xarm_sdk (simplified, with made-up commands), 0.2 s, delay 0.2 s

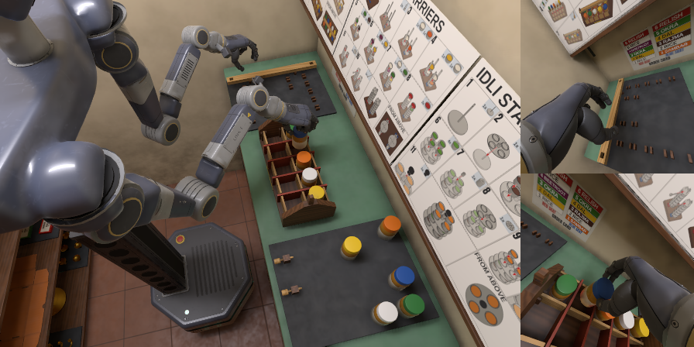R 526 127 161, 14 0 -99, 99 -1 14, 40, tips 15 20 124, 24 75 125, 6 75 125, -10 43 56, -22 42 51. L 425 458 191, 26 5 -96, -84 -47 -25, 45, tips 15 -17 124, 24 -77 125, 6 -77 125, -10 -41 66, -22 -39 59. Base. Camera 308 -485 944, 6 52 -85, 97 -22 -6
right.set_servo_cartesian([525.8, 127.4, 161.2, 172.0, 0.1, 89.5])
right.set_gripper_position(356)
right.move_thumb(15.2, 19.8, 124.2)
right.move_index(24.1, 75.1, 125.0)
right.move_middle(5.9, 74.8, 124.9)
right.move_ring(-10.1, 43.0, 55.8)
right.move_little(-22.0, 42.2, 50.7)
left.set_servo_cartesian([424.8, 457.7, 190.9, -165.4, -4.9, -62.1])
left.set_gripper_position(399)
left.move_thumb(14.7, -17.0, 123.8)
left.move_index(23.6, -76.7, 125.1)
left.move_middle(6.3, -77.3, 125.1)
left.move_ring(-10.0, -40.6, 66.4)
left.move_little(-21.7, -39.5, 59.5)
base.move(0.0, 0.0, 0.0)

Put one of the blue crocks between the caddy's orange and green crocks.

right.set_servo_cartesian([522.0, 128.7, 126.3, 171.9, 1.6, 89.0])
right.set_gripper_position(227)
right.move_thumb(16.2, 32.8, 122.0)
right.move_index(23.4, 68.4, 124.0)
right.move_middle(5.8, 69.0, 123.6)
right.move_ring(-10.2, 43.3, 55.7)
right.move_little(-21.6, 42.2, 50.6)
left.set_servo_cartesian([424.7, 457.4, 191.1, -165.3, -4.8, -62.1])
left.set_gripper_position(401)
left.move_thumb(14.8, -16.7, 123.8)
left.move_index(23.6, -76.8, 125.0)
left.move_middle(6.3, -77.4, 125.1)
left.move_ring(-10.0, -40.7, 66.5)
left.move_little(-21.5, -39.5, 59.5)
